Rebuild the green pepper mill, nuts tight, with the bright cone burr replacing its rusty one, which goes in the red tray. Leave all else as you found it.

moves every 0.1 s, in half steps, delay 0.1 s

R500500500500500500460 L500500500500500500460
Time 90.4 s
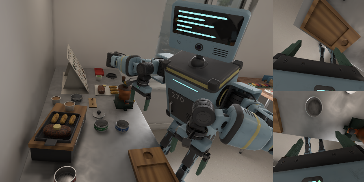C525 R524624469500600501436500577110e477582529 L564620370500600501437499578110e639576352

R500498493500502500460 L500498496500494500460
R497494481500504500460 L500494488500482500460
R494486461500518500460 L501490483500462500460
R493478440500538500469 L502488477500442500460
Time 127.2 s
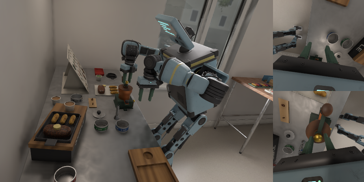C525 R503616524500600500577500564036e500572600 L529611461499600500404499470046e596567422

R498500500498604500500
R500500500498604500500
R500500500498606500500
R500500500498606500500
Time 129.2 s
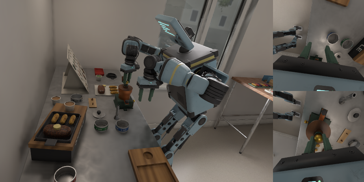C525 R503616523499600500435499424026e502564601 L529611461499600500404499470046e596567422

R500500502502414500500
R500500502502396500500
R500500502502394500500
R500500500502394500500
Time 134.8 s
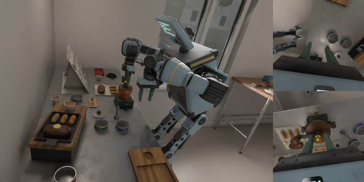C525 R503616523500600500527500404036e501567601 L529611461499600500404499471046e595567422

R500500502500604500500
R500500500500604500500e504484501
R500500498498598500464
R500500500498562500500
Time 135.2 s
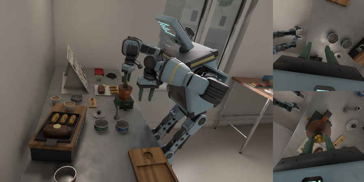C525 R503616524499600500451500413036e502565601 L529611461499600500404499470046e595567422

R500502500500522500500
hold
hold
R500502502500500498500
R500502502500494498500
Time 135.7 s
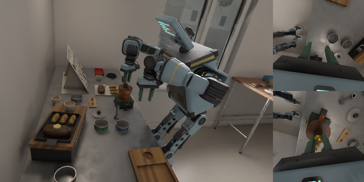C525 R503615523499600500435499424026e502564601 L529611461499600500404499470046e596567422

R500502502502456500500
R500502502502414500500
R500502502502396500500
R500502502502392500500
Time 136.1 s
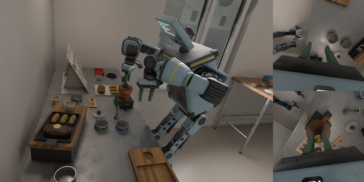C525 R503615523500600499473499404026e501565601 L529611461499600500404499471046e596567422

R500502500502392500500
R500502500502392500500
R500502500502392500500
R500502500502392502500
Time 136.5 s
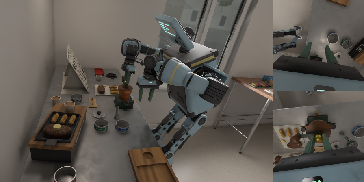C525 R503615524500600499551499414026e501568601 L529611461499600500404499471046e595567422

R500502500502392502500
R500502498502392500500
R502502498502392500500e500502498
R502502498502392502500
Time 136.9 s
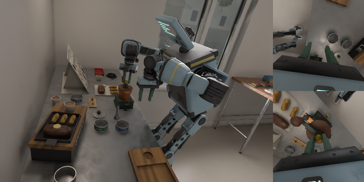C525 R503615524501600500597499477026e500571601 L529611461499600500404499471046e595567422

R502502498502392502500
R502502498500392500500
R504502499500390500500
R504502499502392500500
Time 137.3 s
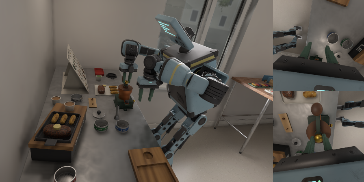C525 R503615524500600500584500554026e500572600 L529611461499600500404500470046e595567422

R504502499502392500500
R504502499502390500500
R504502499502390498500
R506500499502392498500
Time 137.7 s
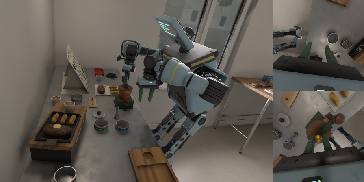C525 R503615524500600500519500598026e500573600 L529611461499600500404500470046e596567422

R506500501502392498500
R506498501502392500500
R506496501502392500500
R504496501502394500500
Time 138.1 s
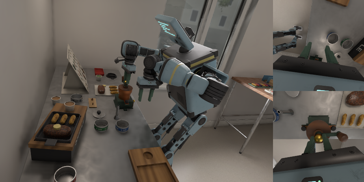C525 R503615523500600500442500582026e500575600 L529611461500600500404500470046e596567422

R504496501504394499500
R504494501502400500500
R504496501500436500500
hold
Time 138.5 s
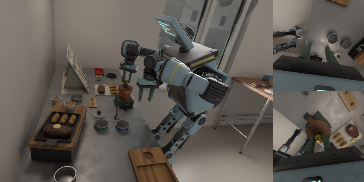C525 R503615523499600500402499522026e500576599 L529611461499600500404499471046e596567422

hold
hold
R502490500
R503480505
R503470525500504500500e498472520
